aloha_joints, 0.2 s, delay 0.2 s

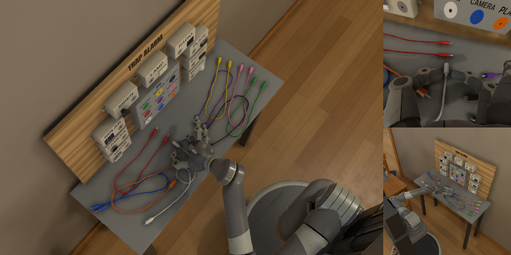R joints -95 105 -101 134 109 75 16, 620 206 25, 84 6 -54, 16 -98 14, 19, tips 0 -22 158, 30 124 157, 0 20 160, -30 125 157. Torso joints 498. Base. Camera 237 573 1490, 26 -29 -92, -70 -71 3
[-1.667, 1.829, -1.771, 2.333, 1.905, 1.317, 0.285, 0.13, 0.000, -0.022, 0.158, 0.030, 0.124, 0.157, 0.000, 0.020, 0.160, -0.030, 0.125, 0.157, 0.498, 0.000, 0.000, 0.000]

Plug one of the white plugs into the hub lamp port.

[-1.644, 1.834, -1.735, 2.293, 1.955, 1.278, 0.296, 0.13, 0.000, -0.022, 0.158, 0.030, 0.124, 0.157, 0.000, 0.020, 0.160, -0.030, 0.125, 0.157, 0.498, 0.000, 0.000, 0.000]
